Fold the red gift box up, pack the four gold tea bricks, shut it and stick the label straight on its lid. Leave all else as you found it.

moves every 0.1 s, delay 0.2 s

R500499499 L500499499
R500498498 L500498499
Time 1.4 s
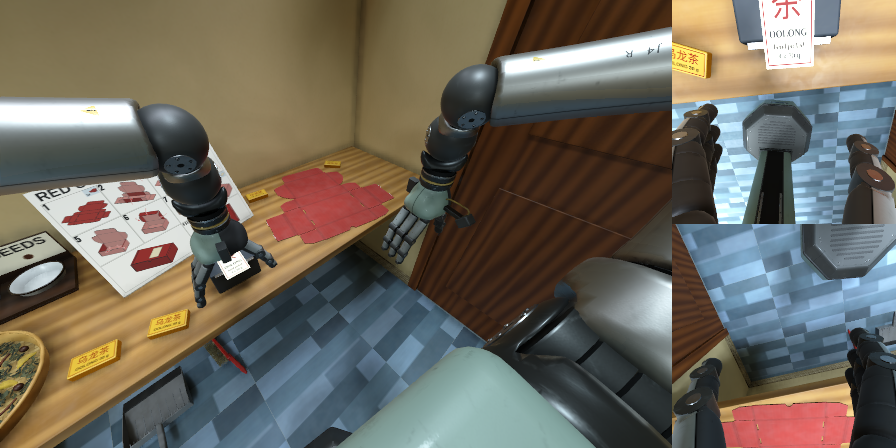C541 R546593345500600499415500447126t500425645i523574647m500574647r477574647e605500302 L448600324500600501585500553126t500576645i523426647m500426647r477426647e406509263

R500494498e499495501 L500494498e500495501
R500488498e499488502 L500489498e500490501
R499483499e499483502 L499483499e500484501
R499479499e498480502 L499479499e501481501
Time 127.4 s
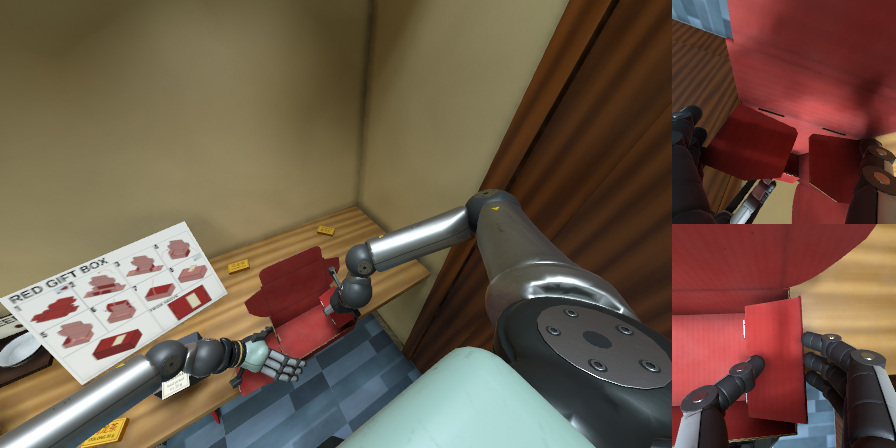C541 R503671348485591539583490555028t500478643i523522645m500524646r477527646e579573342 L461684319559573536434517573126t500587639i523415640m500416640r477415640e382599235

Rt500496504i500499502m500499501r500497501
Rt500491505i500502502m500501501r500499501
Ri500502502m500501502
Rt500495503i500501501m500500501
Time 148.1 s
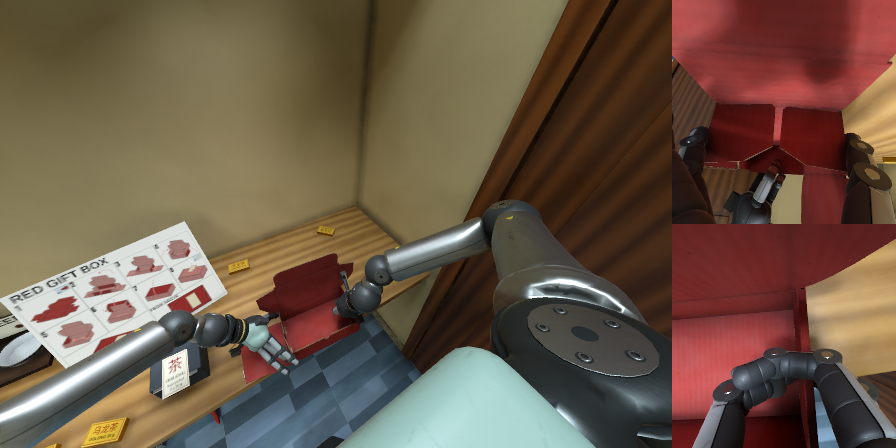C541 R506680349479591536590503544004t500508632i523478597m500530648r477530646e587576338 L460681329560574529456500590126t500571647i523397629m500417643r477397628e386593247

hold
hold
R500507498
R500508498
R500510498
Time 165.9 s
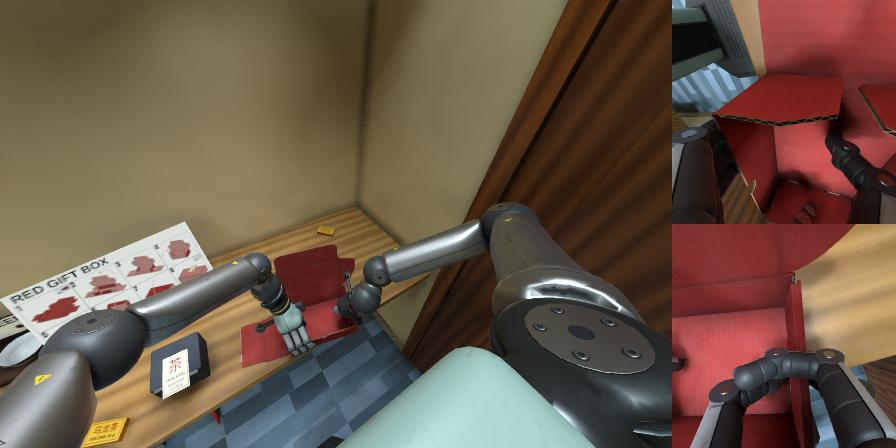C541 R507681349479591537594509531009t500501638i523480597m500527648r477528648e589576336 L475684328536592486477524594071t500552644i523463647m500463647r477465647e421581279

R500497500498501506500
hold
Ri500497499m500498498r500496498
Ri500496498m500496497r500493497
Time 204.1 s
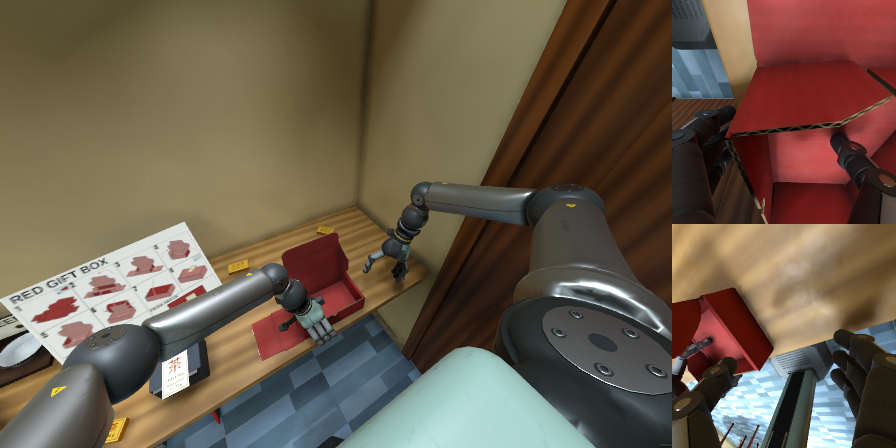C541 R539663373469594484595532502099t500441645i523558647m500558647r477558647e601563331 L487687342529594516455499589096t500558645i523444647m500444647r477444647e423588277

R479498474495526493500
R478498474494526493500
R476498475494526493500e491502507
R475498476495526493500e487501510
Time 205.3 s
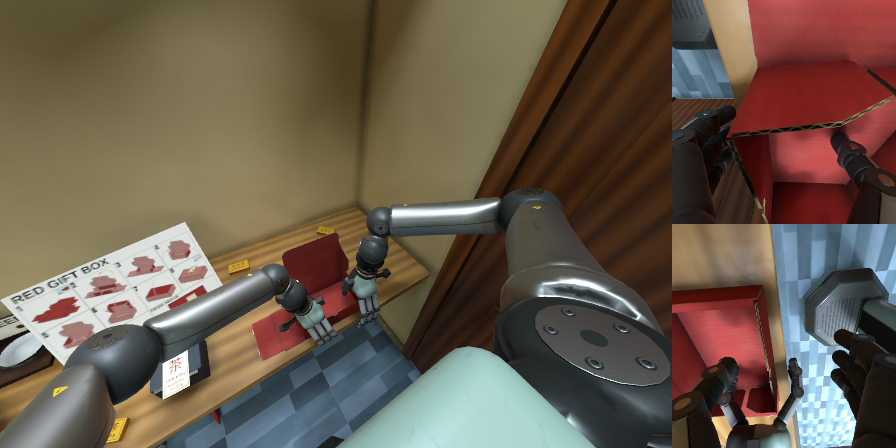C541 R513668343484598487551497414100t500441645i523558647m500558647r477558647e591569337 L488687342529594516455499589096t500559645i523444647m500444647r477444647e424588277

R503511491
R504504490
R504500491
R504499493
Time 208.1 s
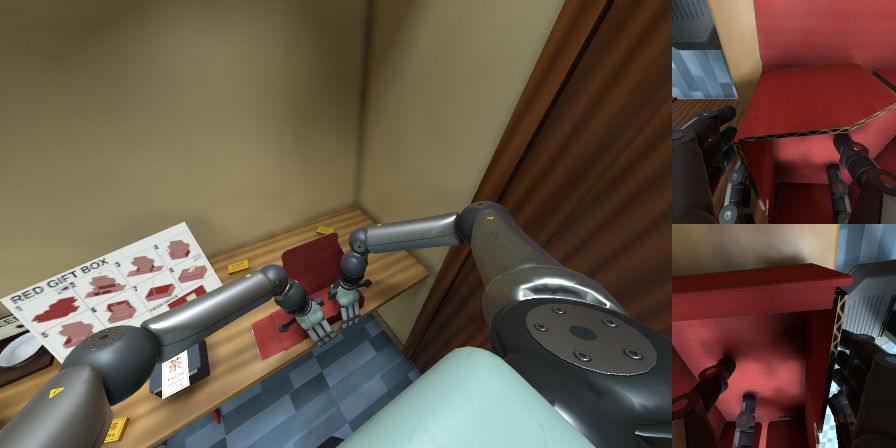C541 R501687350482598492549502413104t500437644i523558647m500558647r477558647e576580341 L486687340529594515456499590100t500562645i523444647m500444647r477444647e419589276

R487506464t500510503 L486507464t500486502e477504487
R489506464495497498500t500514504 L486507463t500486502e478503487
R491506464t500517504 L486507464t500485502
R491506465t500520504 L488508466
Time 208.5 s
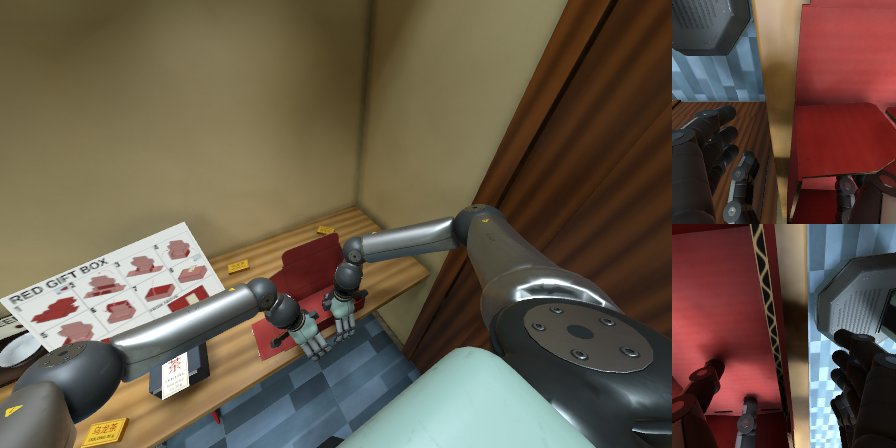C541 R497688340482598491549501413112t500428642i523558647m500558647r477558647e575581341 L483687329530594516455499589100t500562645i523444647m500444647r477444647e411589271

R492506468t500522504 L489508468495498499500t500486502
R494507473495497497500t500523504 L490508472t500487501
R495507477t500523504 L491508477
R498508484t500524503 L495507486t500490501
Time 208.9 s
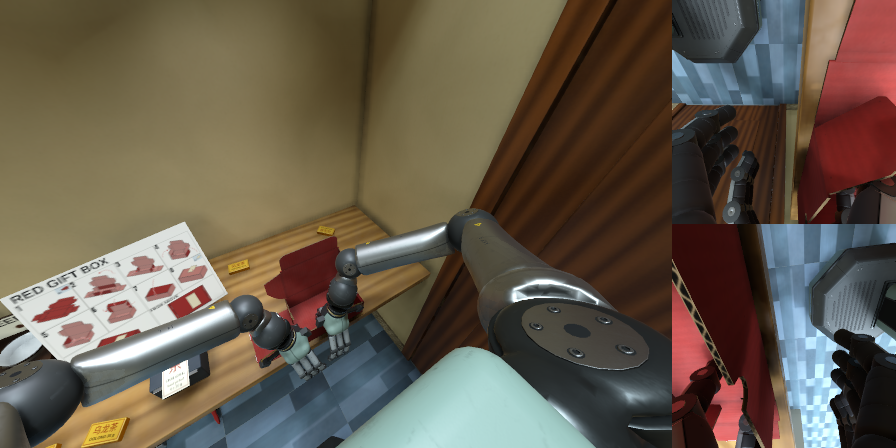C541 R493687328482598491550501413109t500431643i523558647m500558647r477558647e572584341 L479687317529594516454499589096t500558645i523444647m500444647r477444647e401590265

Rt500523503 Lt500492501
R504509496t500521502 L498508497
R505509498t500521502 L499508499t500494501
Lt500496501
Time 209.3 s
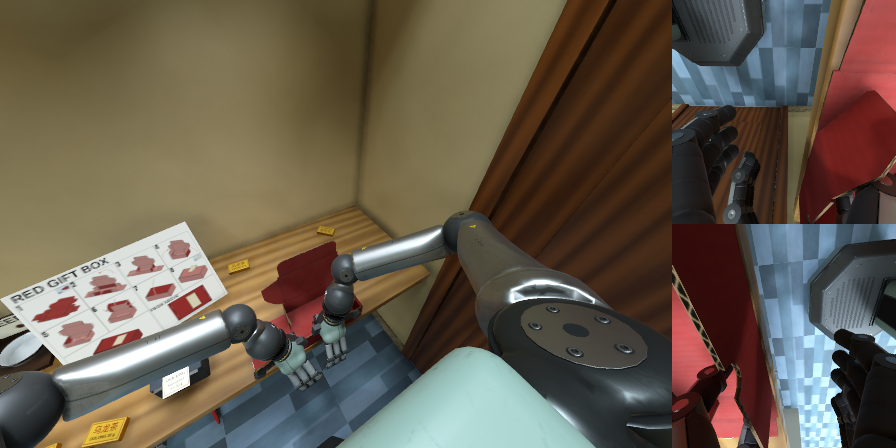C541 R491687324481598491551502414102t500438644i523558647m500558647r477558647e571585341 L477687313530594516453500589092t500554645i523444647m500444647r477444647e398591263

Lt500498501
Lt500499501
Lt500500501
Rt500512501i500498500m500499500r500499500 L499506498t500502501i500499500m500499500r500499500
Rt500509501i500495500m500496500r500495500 L497500500t500508501i500495500m500495500r500495500
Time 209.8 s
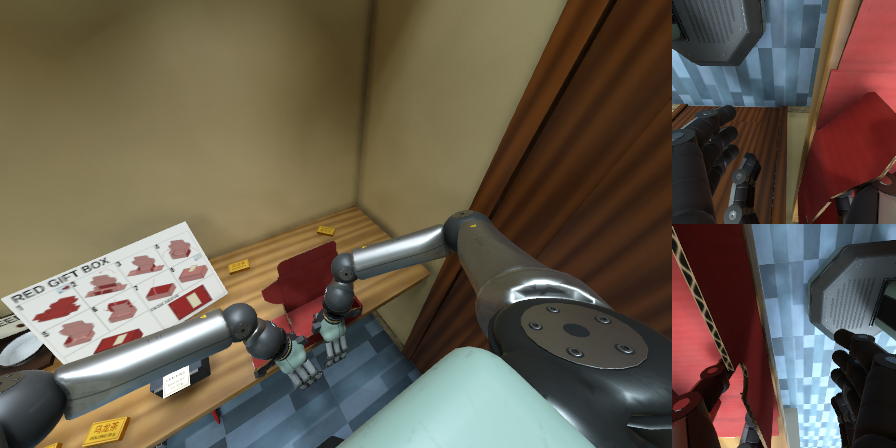C541 R491687325481598491552502415100t500441645i523558647m500558647r477558647e571585342 L477687313529594516453500588091t500553645i523444647m500444647r477444647e399591263

R506508495t500507500 L495492505t500513500i500492500m500492500r500492500
R506503495t500507501i500495500m500496500r500495500 L491485514t500520498i500490500m500490500r500490500
R506496497t500508501i500495500m500496500r500495500 L491480518t500515499i500489500m500489500r500489500
R507490502i500495500m500496500r500495500 L494477511t500512499i500491500m500489499r500491500
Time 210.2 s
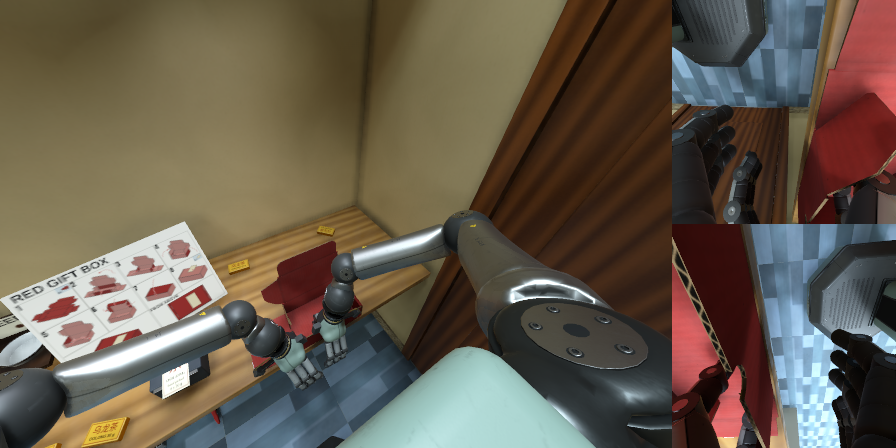C541 R491687324482598490552501415098t500439644i523554647m500555647r477554647e571585341 L476685314530595513453502588104t500561646i523438647m500438647r477438647e399588264

R508487508i500495500m500496500r500495500 L498473499t500511497i500489497m500489497r500489497
R509489512t500503500i500495500m500495500r500495500 L500466492t500511495i500489495m500489495r500489495
R508493513500500500500t500503500i500495500m500495500r500495500 L498461490500501500500t500512494i500488494m500489494r500488494
R508495514t500504500i500495500m500495500r500495500e506491501 L492467486499503500500t500512493i500489494m500490494r500489494
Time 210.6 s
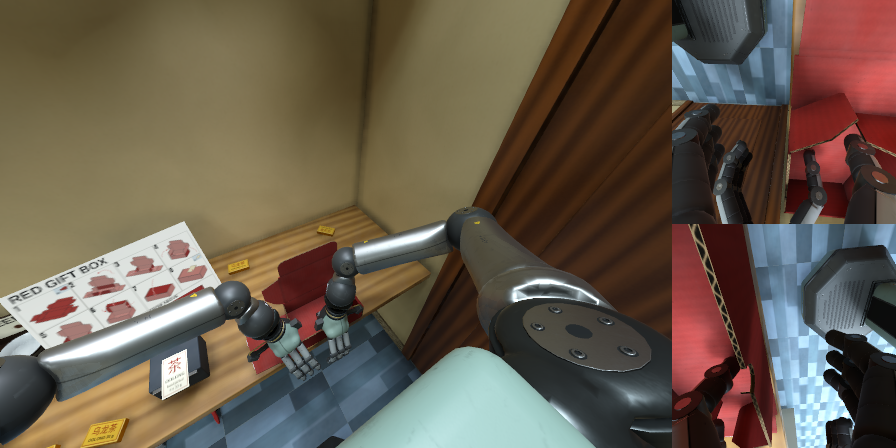C541 R494683325484598487552497415088t500446645i523549647m500551647r477549647e573582341 L474676318530595512453504588126t500575645i523427646m500426646r477427646e397584264

R508496514t500504500i500495500m500495500r500495500 L486478479498506499500t500508495
R507496514501500500500t500505500i500495500m500495500r500495500 L477488469497511499500e477485484
R506496511t500505500i500495500m500495500r500495500 L468495461496515499500i500499499e474487478
R505496509t500505500i500495500m500495500r500495500 L462497455495516499500
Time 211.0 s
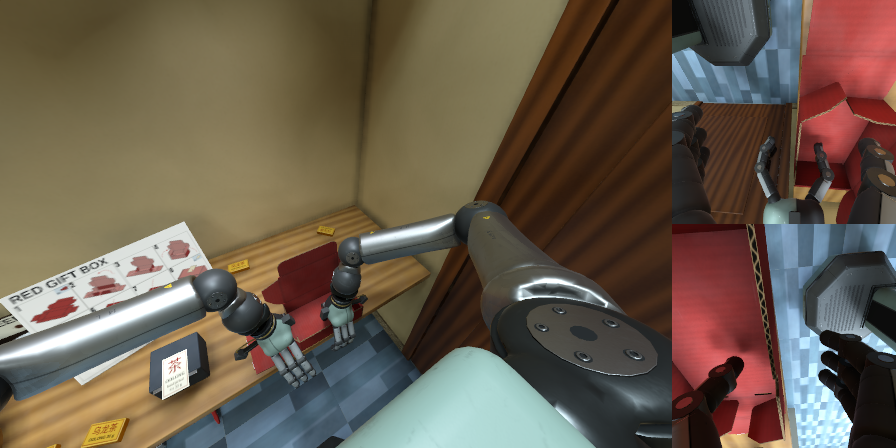C541 R498681332484598487552497415078t500449645i523543647m500545647r477543647e577578341 L470662310532594509459505591126t500587638i523414639m500414639r477414640e388575260

R504497507t500504500i500495500m500495500r500495500 L461500451495516499500
Rt500504500i500495500m500495500r500495500 L468504451496512499500
Rt500505500i500495500m500495500r500495500 L474507452497507499500
Rt500505500i500495500m500495500r500495500 L483508462
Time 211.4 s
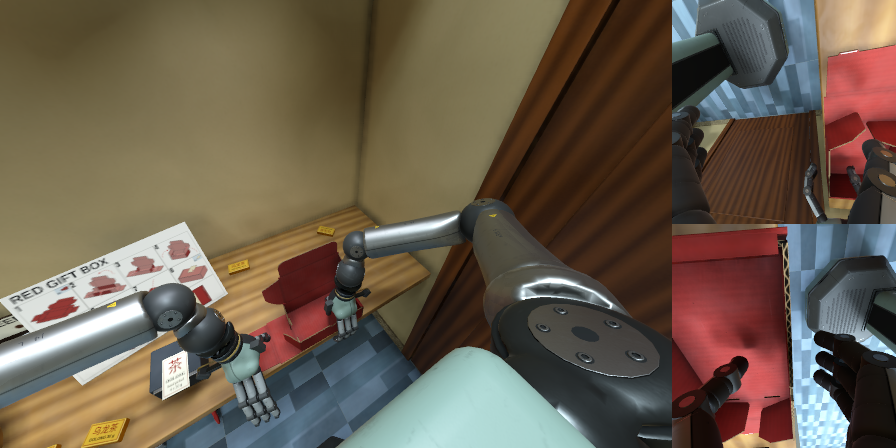C541 R500680337484598487552498415067t500454645i523537647m500539647r477537647e578577341 L455661291533594495481512597126t500589637i523413639m500413639r477413639e376572246

Rt500505500i500495500m500495500r500495500 L490507473
Rt500505500i500495500m500495500r500495500 L496504486
Rt500505500i500495500m500495500r500495500 L499501495
R501500500t500505500i500495500m500495500r500495500
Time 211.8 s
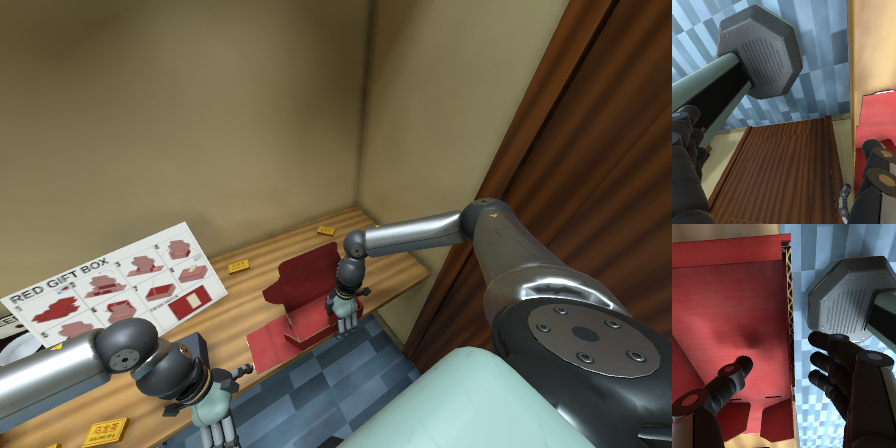C541 R500680337484598488552498415058t500459645i523532647m500534647r477532647e579577341 L448664277534594492485514598126t500589637i523413639m500413639r477413639e371573237

Rt500505500i500495500m500495500r500495500
Rt500505500i500495500m500494500r500495500
Rt500505500i500495500m500495500r500495500
Rt500505500i500495500m500495500r500495500
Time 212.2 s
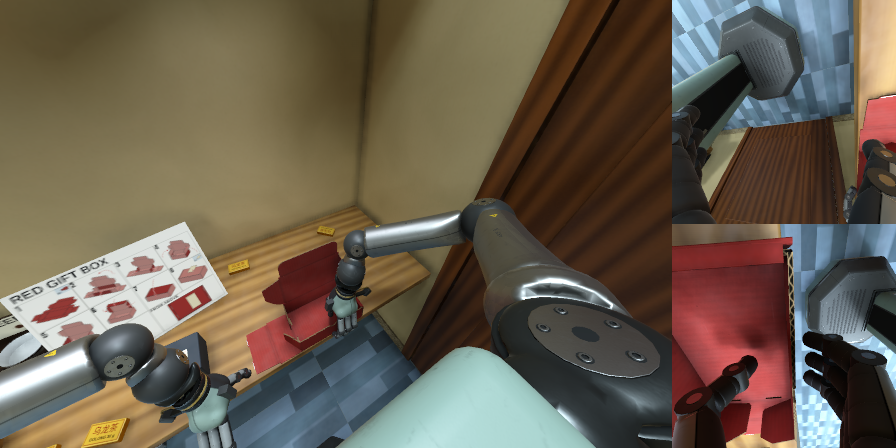C541 R500680337484598488552498415047t500464645i523527647m500529647r477527647e578577341 L448664276534594492485514598126t500589637i523413639m500413639r477413639e371573236

Rt500505500i500495500m500494500r500495500
Rt500505500i500495500m500494500r500495500
Rt500505500i500495500m500494500r500495500
Rt500506500i500495500m500494500r500495500 L500500499
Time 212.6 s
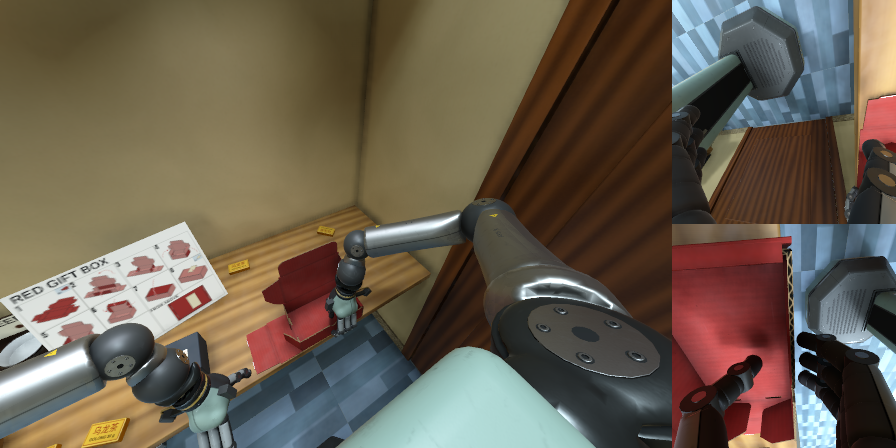C541 R500680337484598488552498415035t500469645i523520647m500522647r477520647e578577341 L448664276533594492485514598126t500589637i523413639m500413639r477413639e371573236

Rt500506500i500495500m500494500r500495500 L499501500
Rt500506500i500495500m500494500r500495500
Rt500506500i500495500m500494500r500495500
Rt500506500i500495500m500494500r500495500
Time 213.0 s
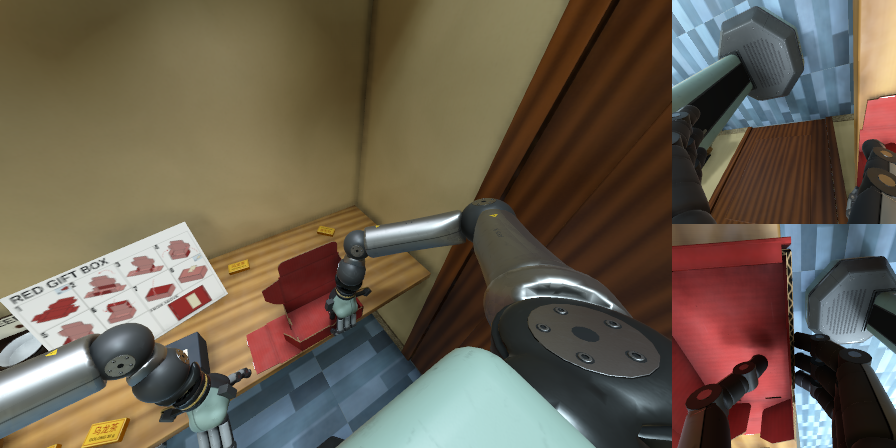C541 R500680337484598488552498415023t500475645i523516647m500516647r477515647e578577341 L448665276533594492485514598126t500589637i523413639m500413639r477413639e371573236

Rt500506500i500495500m500494500r500495500
Rt500506500i500495500m500494500r500494500
Rt500506500i500495500m500495500r500494500
Rt500506500i500495500
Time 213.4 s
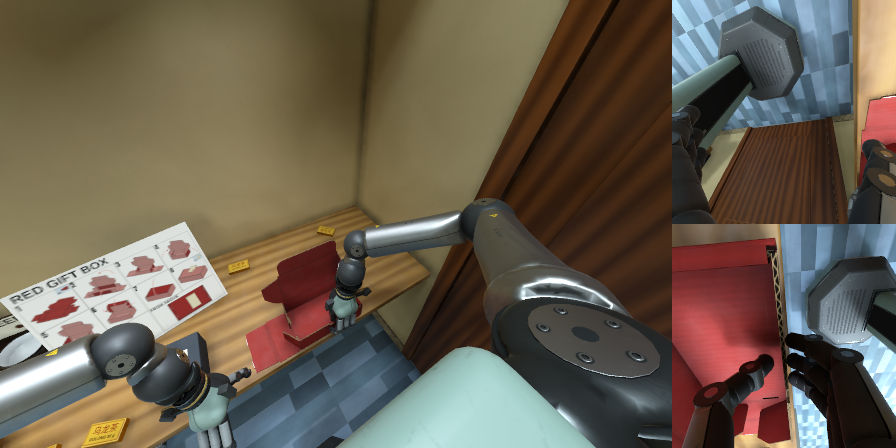C541 R500680337484598488552498415009t500482645i523509647m500509647r477509647e578577341 L448665276533594492485514598126t500589637i523413639m500413639r477413639e371573236

Rt500506500
Rt500503500
Rt500506497i500496498m500495498r500495498
Rt500514493i500492496m500490496r500491496
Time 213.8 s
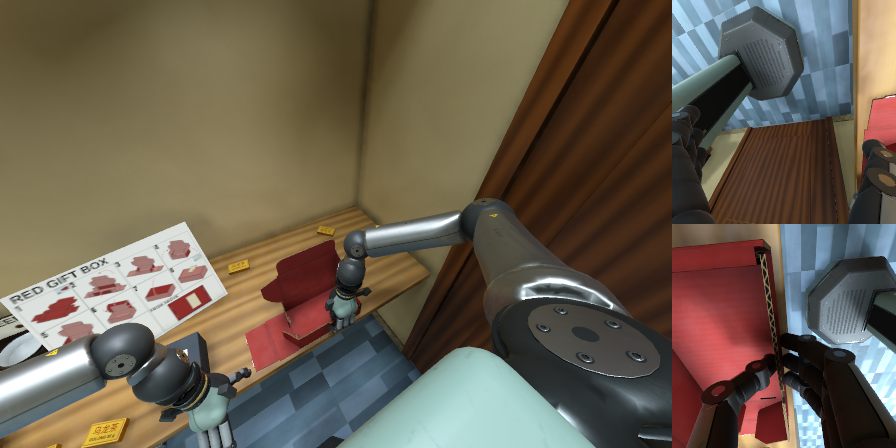C541 R500680337484598488552498415000t500487645i523505647m500505647r477505647e578577341 L448665276533594492485514598126t500589637i523413639m500413639r477413639e371573236

Rt500520489i500489494m500487494r500487494
Rr500488494
Rt500520489i500489495m500488494
hold
R500499498
R497499491
R495499483
R492499475
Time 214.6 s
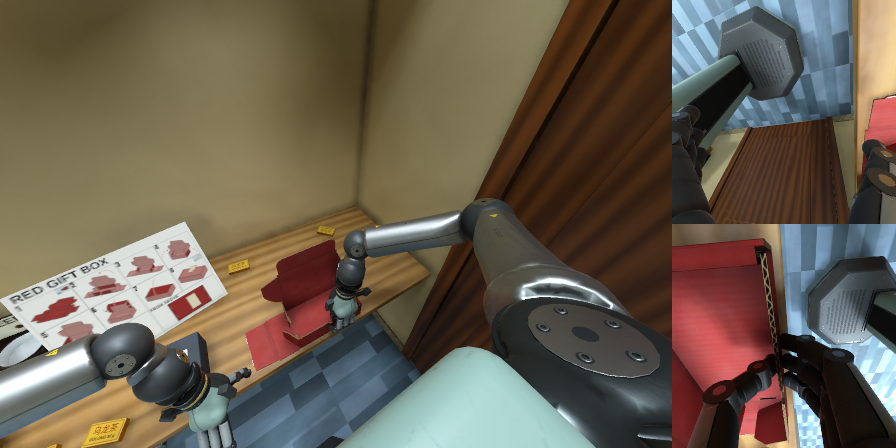C541 R500680336484598488552498415000t500488645i523504646m500503647r477503646e578578341 L448665276533594492485514598126t500589637i523413639m500413639r477413639e371573236

R491499471
R490499469500500501500
R491499470
R492500473
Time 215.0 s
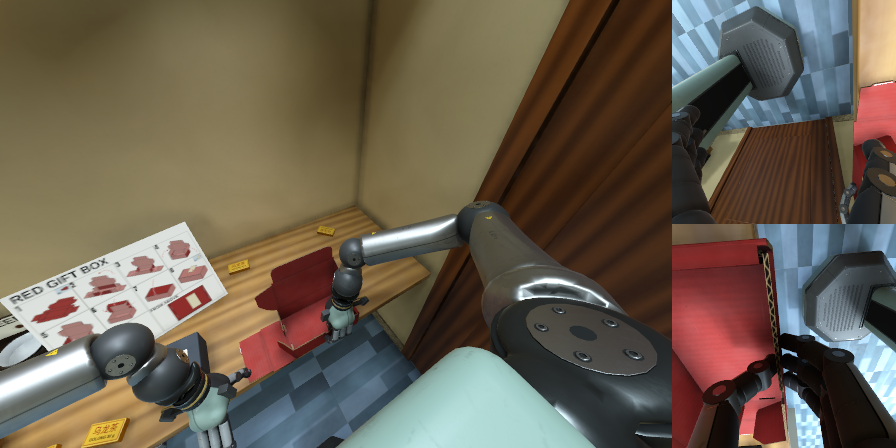C541 R497680326484598488552498415000t500488645i523504646m500503647r477503646e576580341 L448665276533594492485514598126t500589637i523413639m500413639r477413639e371573236

R493500476
R495499485
R498499493
hold
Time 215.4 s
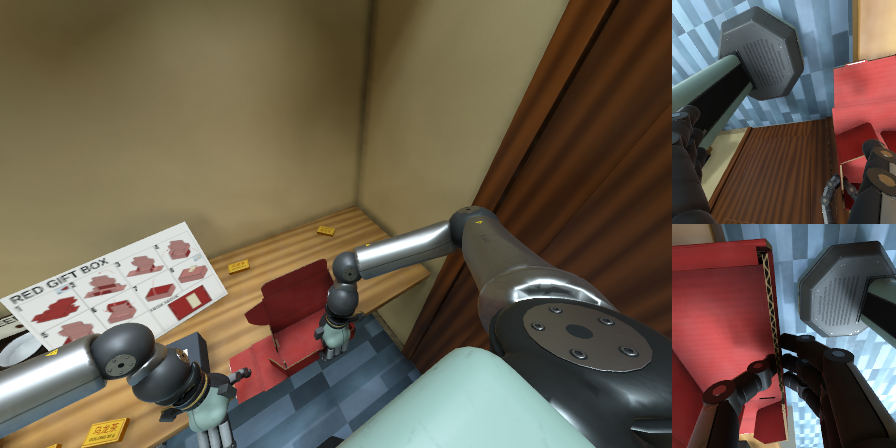C541 R494680316483598488552498415000t500488645i523504646m500503647r477503646e573583341 L448665276533594492485514598126t500589637i523413639m500413639r477413639e371573236

hold
L502506496
L504514493
L507520492
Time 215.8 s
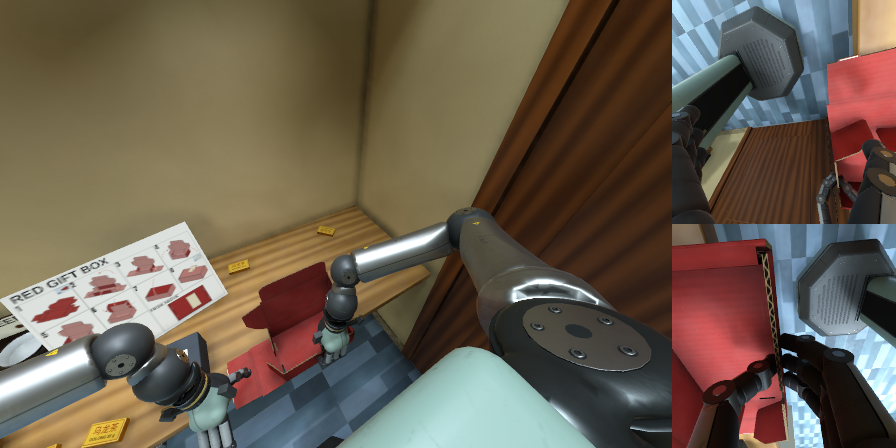C541 R493680314483598487552498415000t500488645i523504646m500503647r477503646e572583341 L448665276533594492485514598126t500589637i523413639m500413639r477413639e371574236

L509522494
L511520500
L514516506e510509514
L514512509
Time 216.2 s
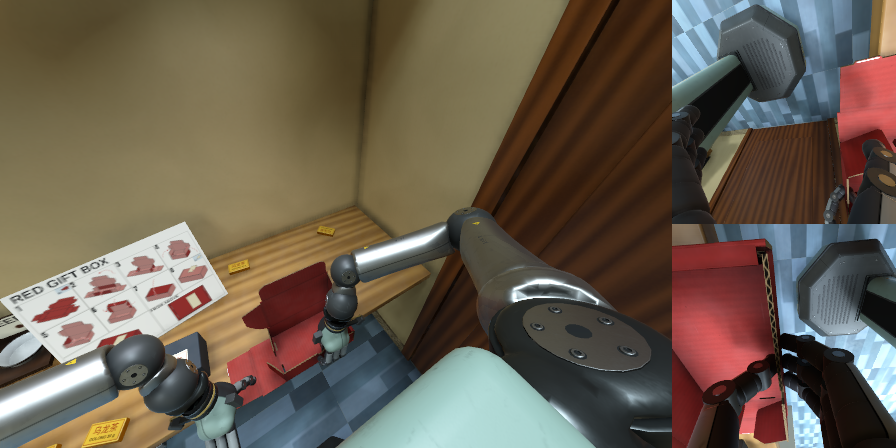C541 R493680314483598487552498415000t500488645i523504646m500503647r477503646e572583341 L451674274533594492485514598126t500589637i523413639m500413639r477413639e374580237

L513510512
L513506522
L515501532
L520499529
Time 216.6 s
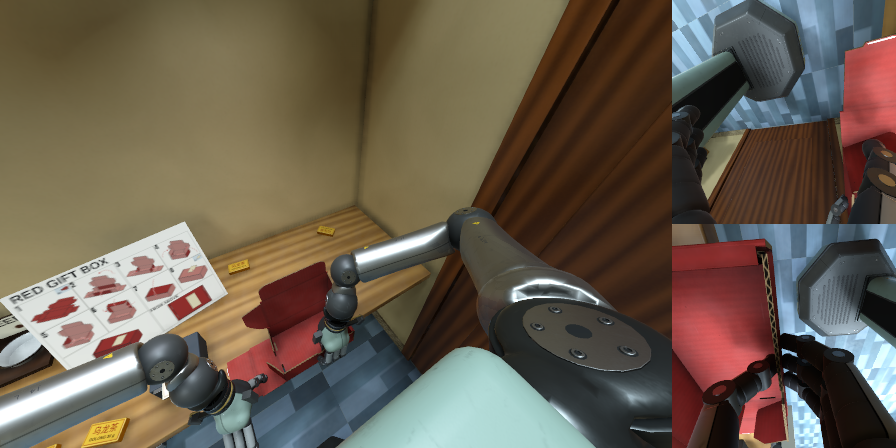C541 R493680314483598487552498415000t500488645i523504646m500503647r477503646e572583341 L456679278533594492485514598126t500589637i523413639m500413639r477413639e377582242

L525499519
R500499499 L529499508
L529498500
L524499493
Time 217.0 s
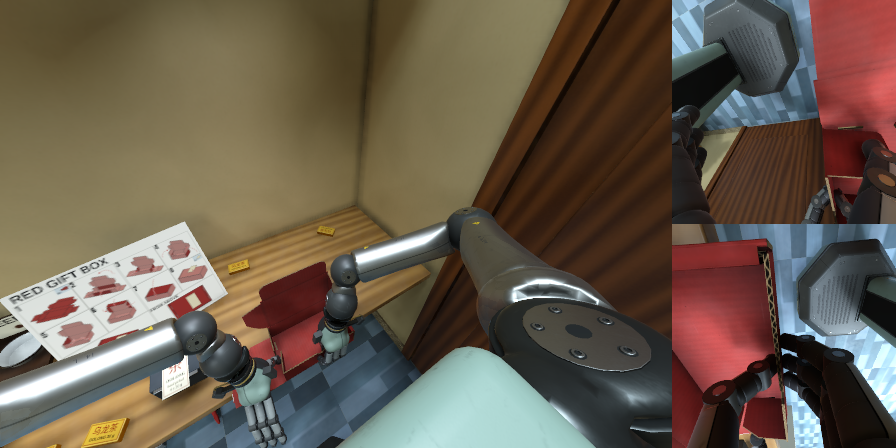C541 R493680314483598487552498415000t500488644i523504646m500503647r477503646e572583341 L466679290533594492485514598126t500588637i523413639m500413639r477413639e388585255

L519499491
L510499493
hold
hold
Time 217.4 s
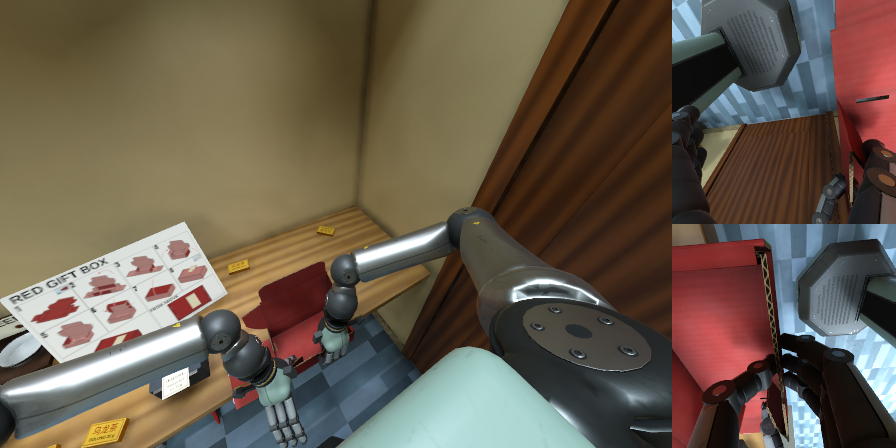C541 R493680314483598487552498415000t500488644i523503646m500503647r477503646e572583341 L475679288533594492485514598126t500589637i523413639m500413639r477413639e391587258

hold
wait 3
L499500499
L491500503
L482499507
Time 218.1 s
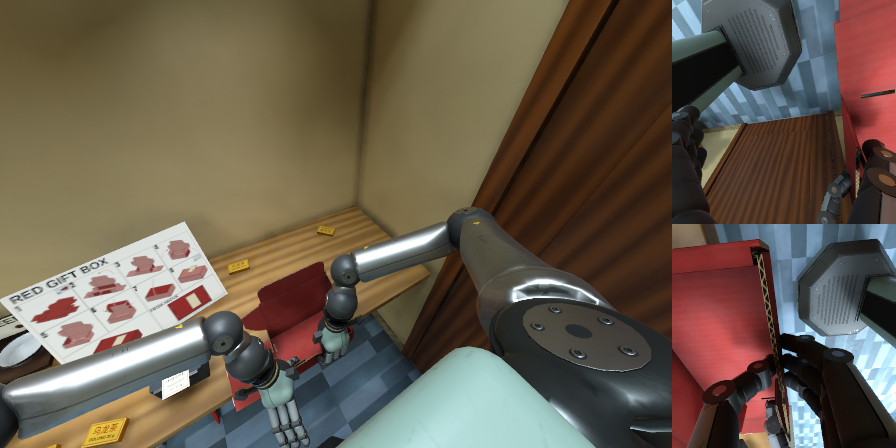C541 R493680314483598487552498415000t500488644i523503646m500503647r477504647e572583341 L476679288533594492485514598126t500589637i523413639m500413639r477413639e391587258

L474499507
L470500503
L471500496
L476499490
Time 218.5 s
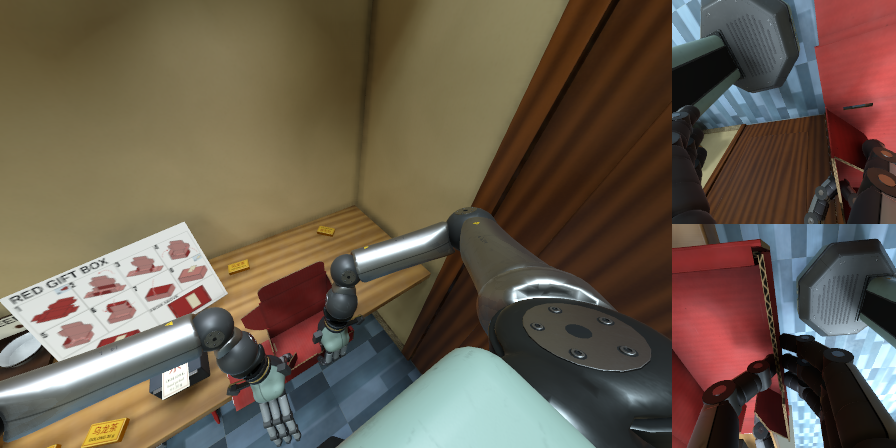C541 R493680314483598487552498415000t500488644i523503646m500503647r477504647e572583341 L469679290533594492485514598126t500589637i523413639m500413639r477413639e388585255

L480499486
L484499483e486494485
L492500479503499502500
L499501474506497504500
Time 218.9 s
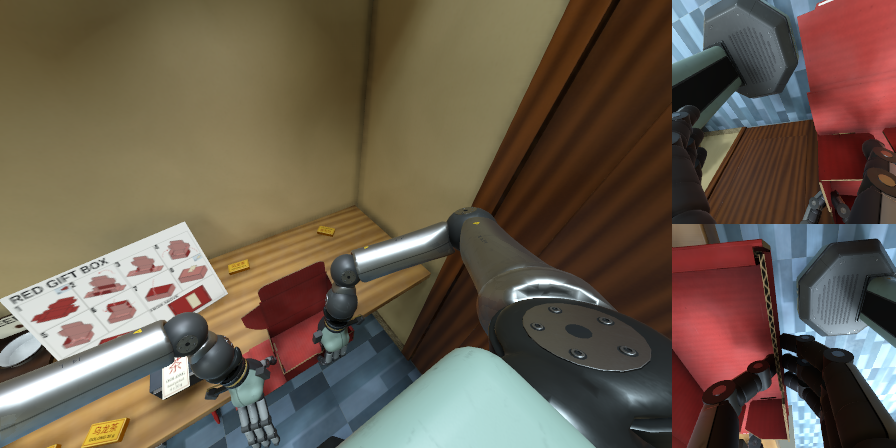C541 R493680314483598487552498415000t500488645i523503646m500503647r477504646e572583341 L457679286533594492485514598126t500589637i523413639m500413639r477413639e380583247

L503502464509495506500
L503503457512494508500
L502508458513494509500
L500514465513494510500
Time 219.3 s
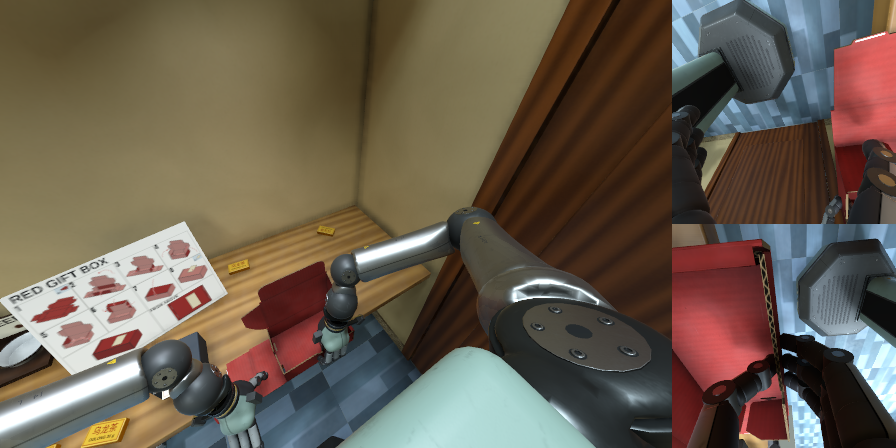C541 R493680314483598487552498415000t500488644i523503646m500503647r477504647e572583341 L456680276528596501480505598126t500589637i523413639m500413639r477413639e376584240

L496522474514494510500
L494528482514495510500
L493532488511496510500
L494535493509497509500
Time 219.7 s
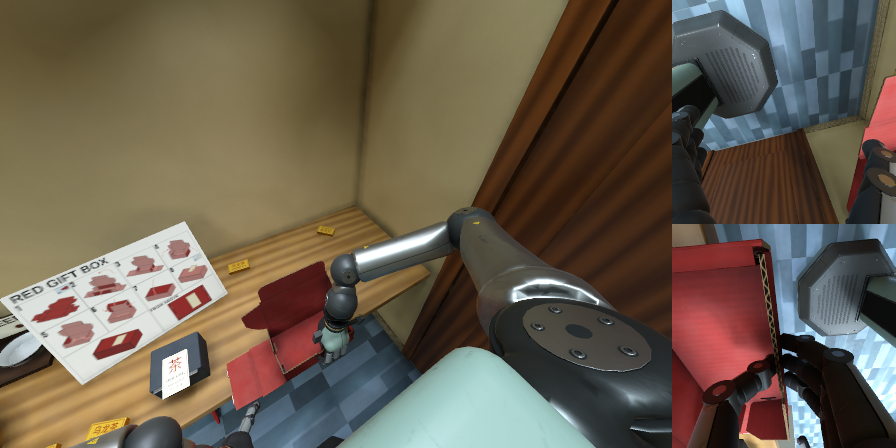C541 R493680315483598487552498415000t500488644i523503646m500503647r477504646e572583341 L456686261513597522472482594126t500589637i523413639m500413639r477413639e374592227

L493537499508497508500
L492537505507498507500e514516508
L490531511506499506500e514518500
L487520517504500504500e507513492
